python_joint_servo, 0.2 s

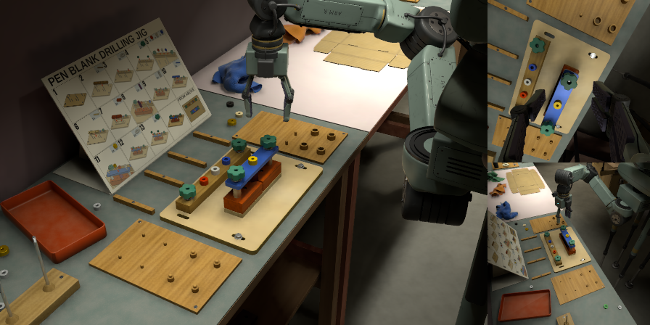R joints 73 118 -64 106 -55 104 111, 615 -66 1042, 0 0 -100, -92 -40 0, 70. Torso joints 582. Base. Camera 58 920 1668, 44 -70 -56, -86 -52 -3
arm.servo_j([1.266, 2.054, -1.120, 1.855, -0.961, 1.812, 1.934])
arm.gripper.move(0.070)
torso.move(0.582)
base.move(0.000, 0.000, 0.000)

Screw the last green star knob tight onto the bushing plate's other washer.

arm.servo_j([1.241, 2.034, -1.086, 1.829, -0.972, 1.866, 1.954])
